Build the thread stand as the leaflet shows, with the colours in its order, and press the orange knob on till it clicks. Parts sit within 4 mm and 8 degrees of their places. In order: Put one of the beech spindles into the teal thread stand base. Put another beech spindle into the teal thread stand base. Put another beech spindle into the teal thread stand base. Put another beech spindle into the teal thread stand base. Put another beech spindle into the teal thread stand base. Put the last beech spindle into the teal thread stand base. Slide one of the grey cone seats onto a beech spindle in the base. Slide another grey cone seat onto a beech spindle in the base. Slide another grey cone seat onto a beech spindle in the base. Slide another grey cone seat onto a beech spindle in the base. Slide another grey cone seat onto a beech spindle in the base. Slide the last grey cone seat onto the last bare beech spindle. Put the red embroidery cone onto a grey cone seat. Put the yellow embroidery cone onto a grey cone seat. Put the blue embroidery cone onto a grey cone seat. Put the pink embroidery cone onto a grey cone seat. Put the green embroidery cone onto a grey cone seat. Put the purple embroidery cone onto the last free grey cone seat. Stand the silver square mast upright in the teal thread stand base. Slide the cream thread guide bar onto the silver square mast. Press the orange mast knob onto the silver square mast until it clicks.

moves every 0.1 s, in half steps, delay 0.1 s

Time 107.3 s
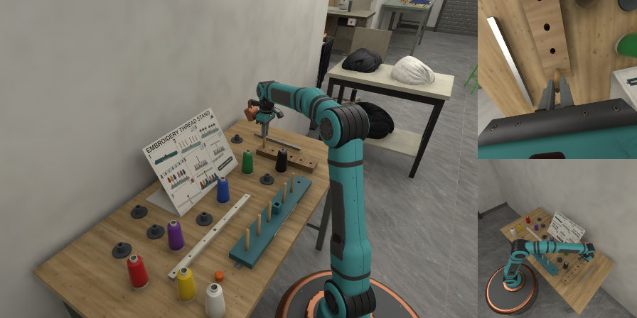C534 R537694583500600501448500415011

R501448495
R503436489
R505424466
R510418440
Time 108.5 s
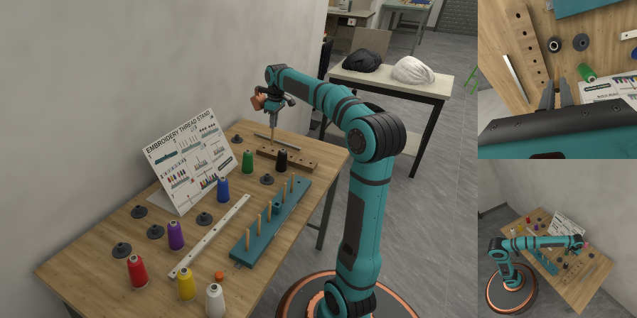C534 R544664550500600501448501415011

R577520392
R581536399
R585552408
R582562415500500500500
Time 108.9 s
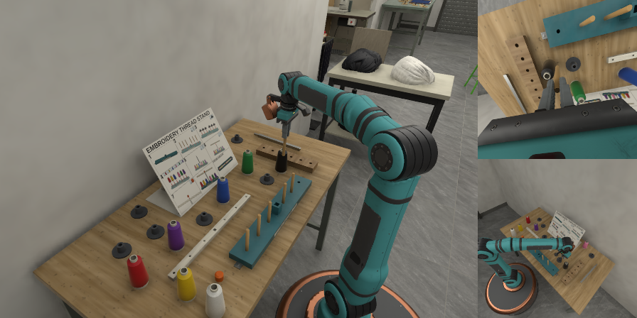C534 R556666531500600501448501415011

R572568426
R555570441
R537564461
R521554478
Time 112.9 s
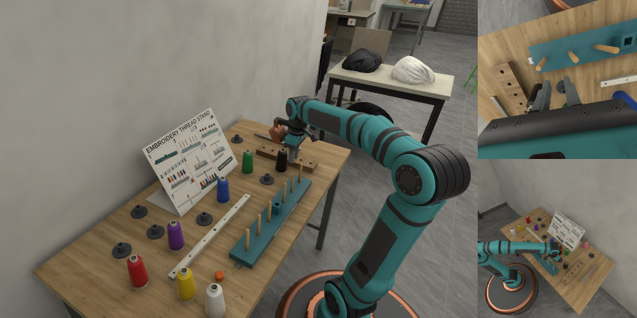C534 R561681512500600501448501415026

R369480453500512504504
R367482453501514504500
R368480452501516504506
R369482453501516504500
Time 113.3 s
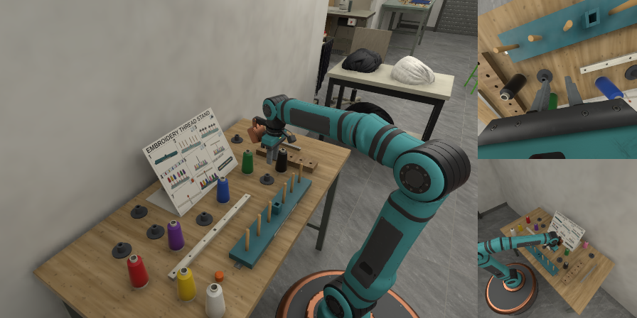C534 R539677505499600502442501418030

R368482453501516504500
R367482454502516506500
R367482454502518506505
R367482453502518506500
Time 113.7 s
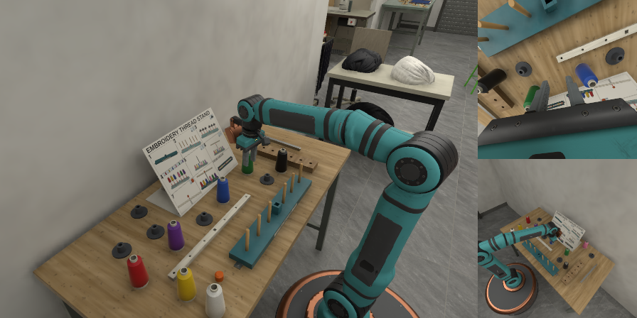C534 R516674497498600503435501424033

R368482453503518503503
R367484454503518503500
R368482454503518503500
R368482456503518506500
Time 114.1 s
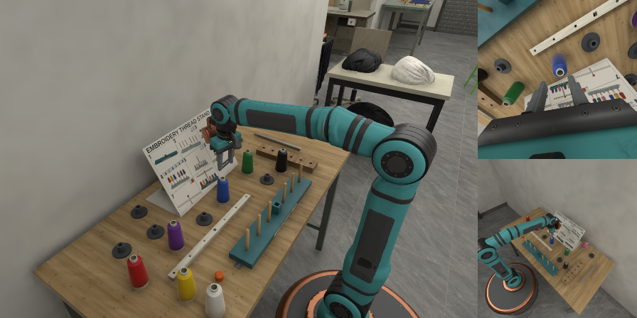C534 R491671488497600506426501432041

R368480455503520505505
R368480455503520505500
R368478457502520504500
R369478458502518504500
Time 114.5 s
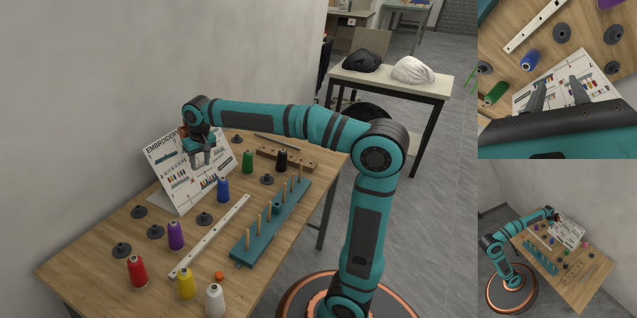C534 R468668481495600508419501442046

R369474460502518504500
R369472462502518504500
R369466464502518504503
R372462470503518502500
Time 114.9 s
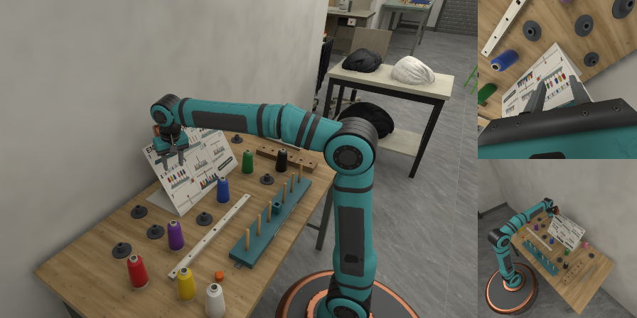C534 R445664474494599510413500451046

R377458474504516502500
R391456485504516502500
R408460494503512504500
R424478499503510503500
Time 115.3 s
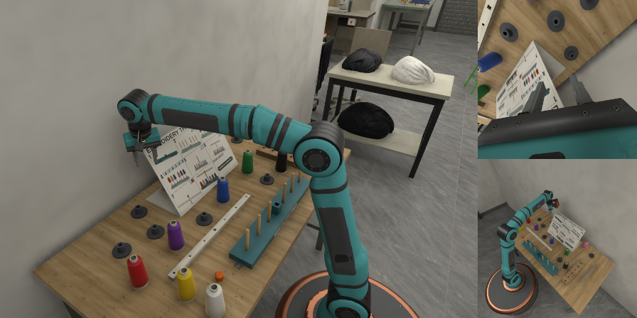C534 R426658470495599513409501459049

R438506502501508503500
R446546504502510501500
R455580504502512501500
R467608502504514501500
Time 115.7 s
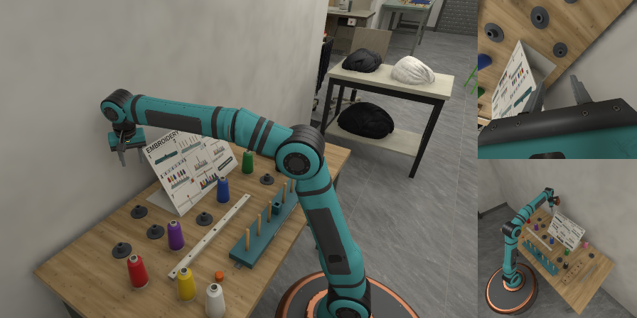C534 R413660470495599514406500465049

R478626501503514503500
R489634503503512503500
R495634503501512503500
R498624501
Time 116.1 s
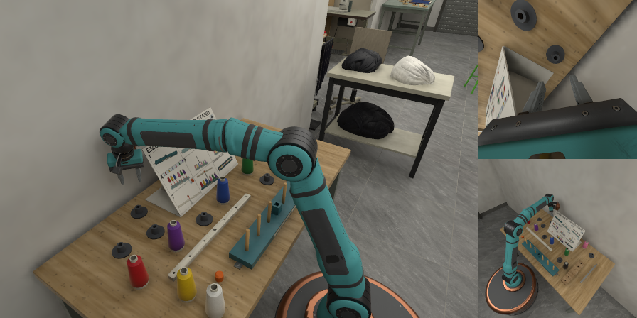C534 R409681470495598517404500473049

R500610500500506500500
R502586500
R502564500
R502538500
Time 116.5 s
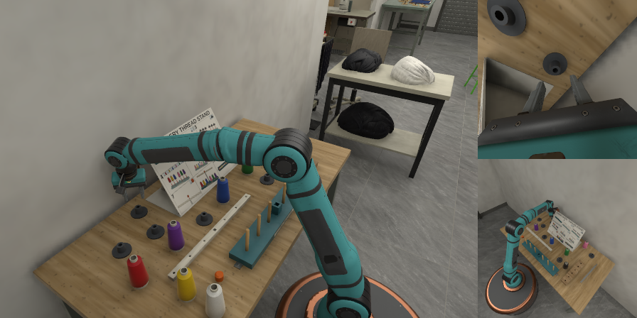C534 R408700470496598517403500476049

R502520500
R502508500
hold
R502498500
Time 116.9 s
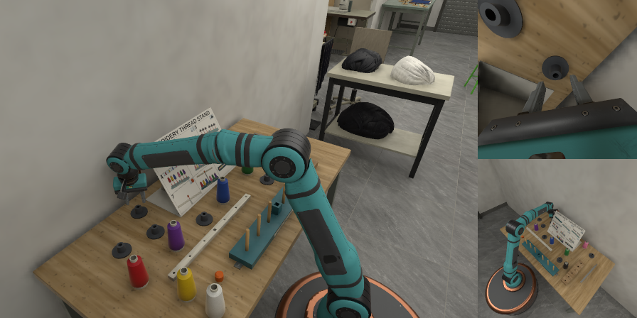C534 R408704471496598517403500476049

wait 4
R503498503
hold
hold
R502496500
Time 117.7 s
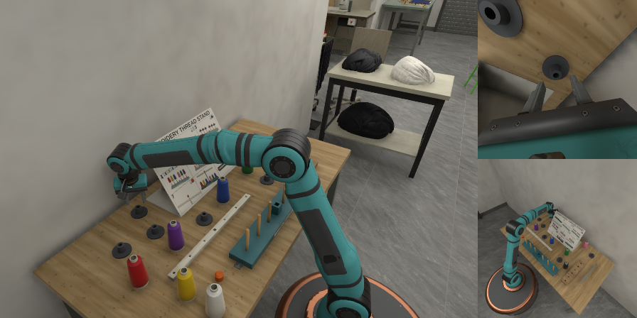C534 R409705471496598517403500476049

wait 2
R502508500
R504522501
R504538501
R504544501
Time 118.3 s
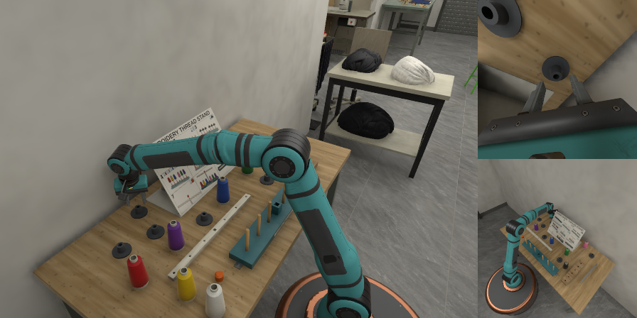C534 R409707471496598517403500476049

R504540499
R502528500
hold
R502504500
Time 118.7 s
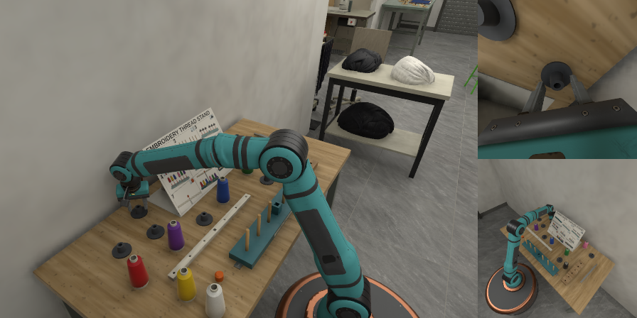C534 R409713471496598517403500476049

hold
R502498499502502500460
R502496500502502500460
R502496500500500500461
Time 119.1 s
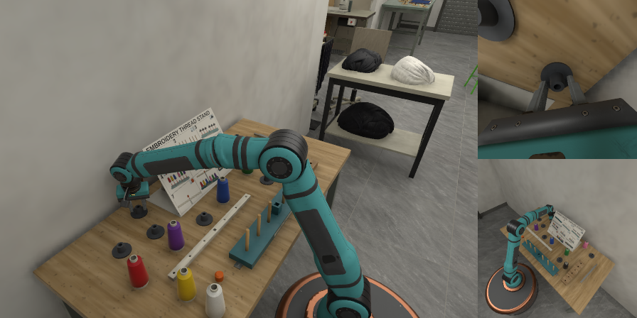C534 R409714471496598517403500476028

hold
R502498500
hold
hold
R502482499
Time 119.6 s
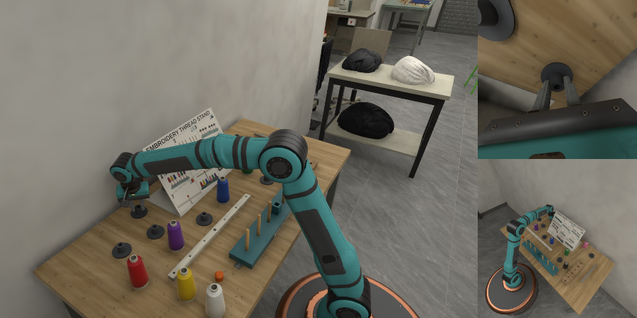C534 R409714471496598517403500476025

R503466497
R507438487
R513420472
R521406449
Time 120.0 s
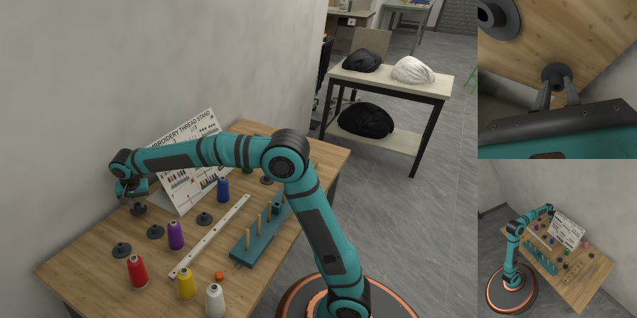C534 R409710470496598517403500476025

R532404429
R544414422
R556428423
R576442432
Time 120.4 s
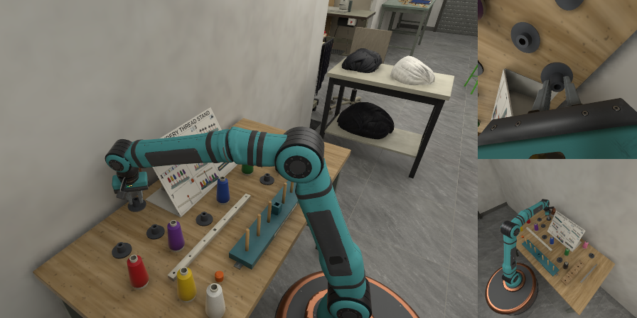C534 R413694460495598518403500476025

R594450436
R611456443
R620460445
R625468450
